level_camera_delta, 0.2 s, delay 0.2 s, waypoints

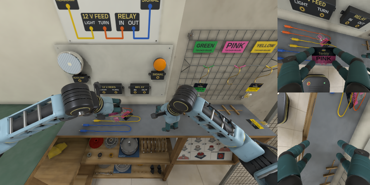R 123 428 340, -10 93 36, -30 -37 88, 66, tips 19 -41 131, 19 41 131, -19 41 131, -19 -41 131. L -121 357 341, 17 79 59, 96 -26 7, 44, tips 19 30 131, 19 -30 131, -19 -30 131, -19 30 131. Base. Head 0 37. Camera 516, 0 61 80, 100 0 0

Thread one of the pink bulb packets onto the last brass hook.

R498500500501501500501t500501500i500500500m500500500r500500500 L498500500500500500485t500491498i500513497m500513497r500486497 B501495499
